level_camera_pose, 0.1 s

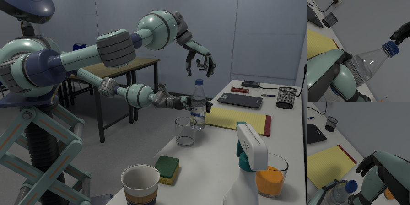R 179 207 883, 0 100 0, 98 0 -20, 58, tips 15 10 124, 24 83 126, 6 83 125, -10 40 66. L 181 345 858, 33 0 -94, -94 0 -33, 77, tips 15 -3 124, 21 -99 125, 4 -90 125, -13 -94 122. Camera 451, -1 35 94, 100 2 0
R545552471500600500598500480058t500500500i500500500m500500500r500500500 L545586465533500406406500467077t500500500i500500500m500500500r500500500

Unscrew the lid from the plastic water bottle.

R544552471500600500583500444058i500501500 L545586464533500406406500467080t500501500i501498500m500498500
